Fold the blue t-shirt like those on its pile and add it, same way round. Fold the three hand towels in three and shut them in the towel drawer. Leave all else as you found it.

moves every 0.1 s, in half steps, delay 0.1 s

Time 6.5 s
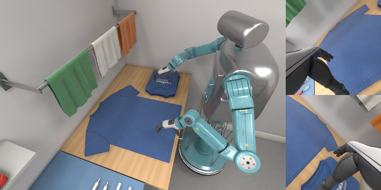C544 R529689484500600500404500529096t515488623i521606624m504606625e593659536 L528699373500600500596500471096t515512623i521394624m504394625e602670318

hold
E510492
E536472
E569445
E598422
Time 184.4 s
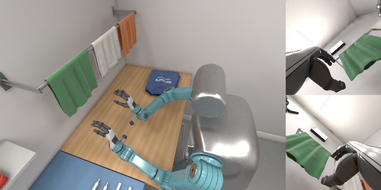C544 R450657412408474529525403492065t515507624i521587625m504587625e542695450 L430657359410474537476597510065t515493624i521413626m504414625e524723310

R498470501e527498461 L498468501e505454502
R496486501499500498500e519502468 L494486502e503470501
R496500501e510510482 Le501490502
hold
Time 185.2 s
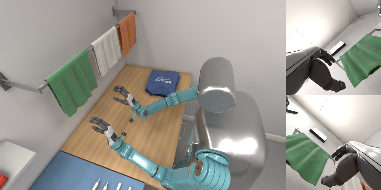C544 R450651413408474529524403492065t515507624i521587625m504587625e548697441 L430652359410475536476597509065t515493624i521413626m504414625e525714311

Le487500475
Le481498462
Le477494459
Le475492458
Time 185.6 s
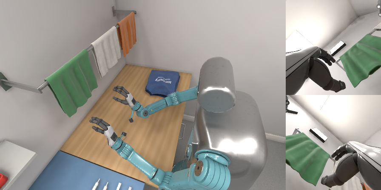C544 R450651413408474529525403492065t515507624i521587625m504587625e548697441 L430652359410475536476597509065t515493624i521413626m504414625e521713304

Le472490457
Le469488454
Le466482452
Le464476451
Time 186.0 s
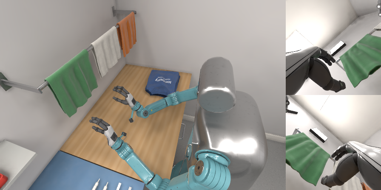C544 R450651413408474529524403492065t515507624i521587625m504587625e548697441 L430652359410475536476597509065t515493624i521413626m504414625e515711294

Le459470451
Le458464451
Le456458454
Le453454457
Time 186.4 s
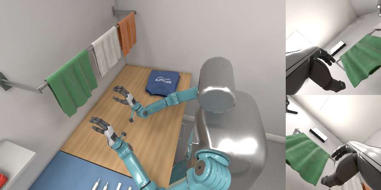C544 R450651413408474529525403492065t515507624i521587625m504587625e548697441 L430652359410474536476597509065t515493624i521413626m504414625e506703284

Le453448461
Le455444467
Le457440473
Le459438480
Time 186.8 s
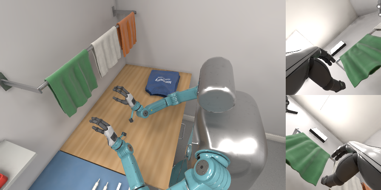C544 R450651413408474529525403492065t515507624i521587625m504587625e548697441 L430652359410474536476597510065t515493624i521413626m504414625e496691277

Le468448486
hold
hold
hold
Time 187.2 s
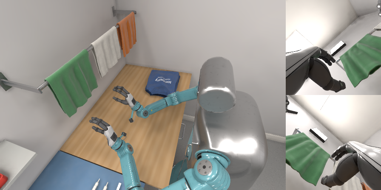C544 R450651413408474529524403492065t515507624i521587625m504587625e548697441 L430652359410475536476597509065t515493624i521413626m504414625e492684275

R491494505501500504500 L490494508501500502500
R481490511502502506500 L477490514502498506500
R470488517503502508500 L467484522503496509500
R466486518503502509500 L464482523503496509500e480486547
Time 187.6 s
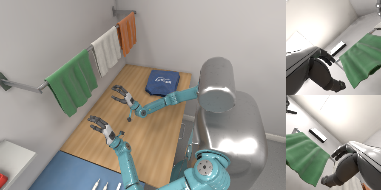C544 R446649415409470529528404491065t515507624i521587625m504587625e545694441 L426650361411471535472596510065t515493624i521413626m504414625e490684280

R464484519504502511500 L462480526505496509500
R466484518502504512500 L462482524505498509500
R470486517503504509500 L467484522503498509500
R476488510502502506500 L474486516503498508500
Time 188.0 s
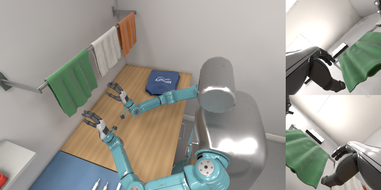C544 R439646419413462530536407487065t515507624i521587625m504587625e538688438 L418645366413463532465593513065t515493624i521413626m504414625e486681291

R487494506 L486492509501498504500
hold
R500500500500500500500
L500500500
hold
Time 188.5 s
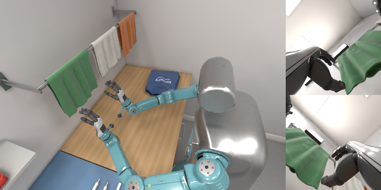C544 R437645419413461531537408487065t515507624i521587625m504587625e536687437 L416644368413461531463592513065t515493624i521413626m504414625e486680294

hold
hold
R498500501
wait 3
L500498500
R500498500e497508503 Le494502496
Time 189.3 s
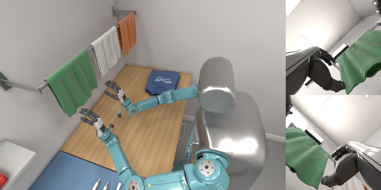C544 R437645420413461531537408487065t515507624i521587625m504587625e536687437 L416644368413461531463592513065t515493624i521413626m504414625e486680294

Re496516508 Le491510493
Re494524513 L500498500e488520491
Re492530513 Le486524490
Re490536514 Le483528489
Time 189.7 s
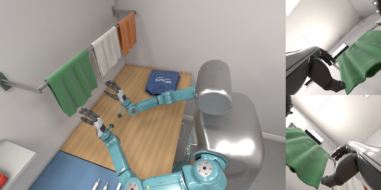C544 R437645420413461531537408487065t515507624i521587625m504587625e536690438 L416644368413461531464592513065t515493624i521413626m504414625e484682293

Re490536514 Le484530491
Re488536515 Le484532491
Re488534513 L500500500e485530493
R500500500e488532508 Le485526495
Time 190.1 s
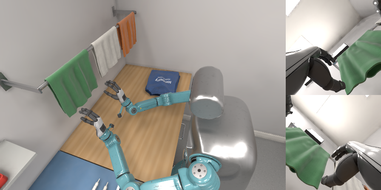C544 R437645420413461531537408487065t515507624i521587625m504587625e534698441 L416644368413461531464592513065t515493624i521413626m504414625e481689291

R500502500e491524505 L500500500e488520496
Re493518505 L499502498e492514496
Le496508499
hold
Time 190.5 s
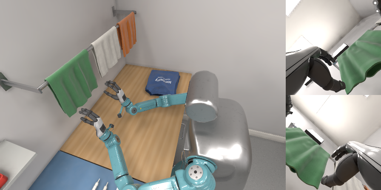C544 R437645419413461530537408487065t515507624i521587625m504587625e532704443 L416644368413461531464592513065t515493624i521413626m504414625e478694290

hold
hold
hold
R492502503 L492502503
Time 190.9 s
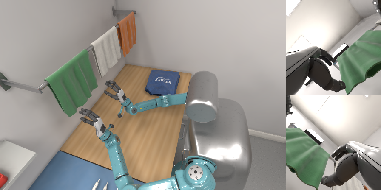C544 R437645420413461530537408487065t515507624i521587625m504587625e532704443 L416644368413461531463592513065t515493624i521413626m504414625e478694290

R485502505 L485500505
R479500505 L479500507
R477500506 L477502508
R473500507 L474500509
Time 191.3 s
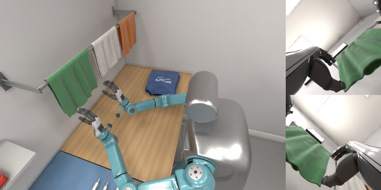C544 R433645421413461530537408487065t515507624i521587625m504587625e529701441 L412644369413461531463592513065t515493624i521413626m504414625e478693293

R471502508 L471500508
R469500509 L469502509
R467502509 L469502509
R470500511 L469500509
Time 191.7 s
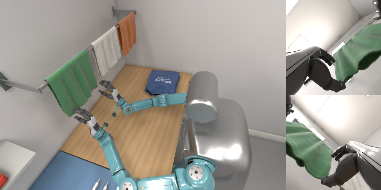C544 R426645423413461530537408487065t515507624i521587625m504587625e525697439 L406644371413461531463592513065t515493624i521413626m504414625e477690298

R471502508 L469500509
R471502508 L472500510
R473500507 L475500509
R479500507 L479502505
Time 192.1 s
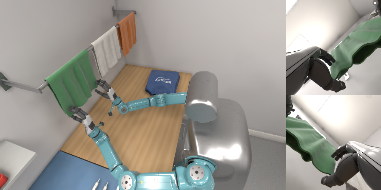C544 R420645425413461530537408487065t515507624i521587625m504587625e521692435 L399644373413461531463592513065t515493624i521413626m504414625e476688304

R485500505 L482500504
R491500503
hold
R499500498
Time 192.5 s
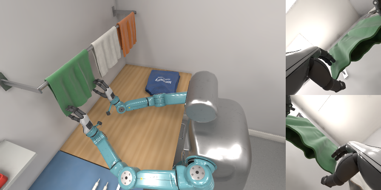C544 R418645425413461531537408487065t515507624i521587625m504587625e520690433 L397644373413461531463592513065t515493624i521413626m504414625e476687307

hold
hold
hold
hold
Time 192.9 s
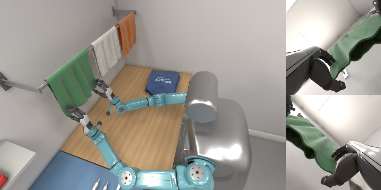C544 R418645425413461531537408487065t515507624i521587625m504587625e520690433 L397644373413461531463592513065t515493624i521413626m504414625e476687307

hold
hold
hold
hold
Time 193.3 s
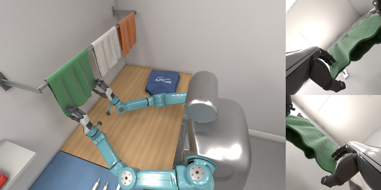C544 R418645425413461531537408487065t515507624i521587625m504587625e520690433 L397644373413461531463592513065t515493624i521413626m504414625e476687307

hold
Rt500506500i500495500m500495500 Lt500494500i500503500m500505500
L498500501
Rt500506500i500495500m500495500 Lt500494500i500504500m500505500
